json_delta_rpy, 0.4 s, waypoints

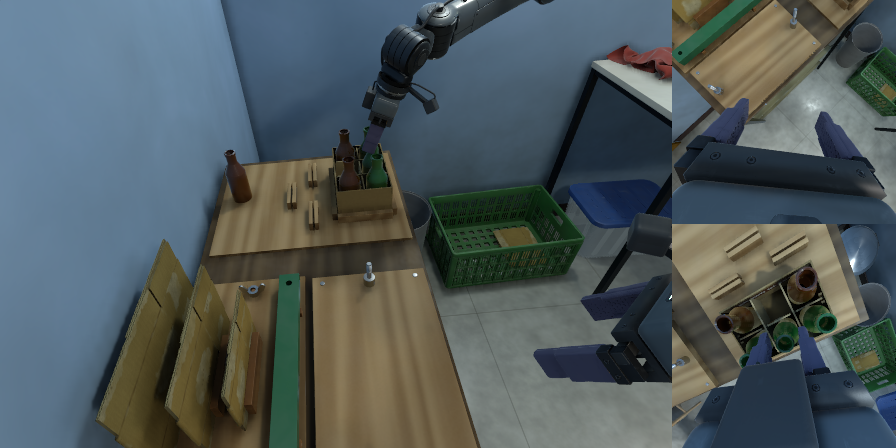R 298 -401 142, 22 -23 -95, -73 -68 0, 40. L 445 144 214, 10 -55 -83, -99 -10 -5, 94. Base. Camera 759 192 593, -37 -63 -68, -83 56 -7

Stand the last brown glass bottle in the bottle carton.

{"right": {"position": {"x": 46.5, "y": -30.5, "z": 33.3}, "rotation": {"roll": -0.5, "pitch": 0.0, "yaw": 0.0}}, "left": {"position": {"x": 0.1, "y": 0.2, "z": 0.0}}, "base": {"forward": 0.0, "left": -0.1, "turn_left": 0.0}}
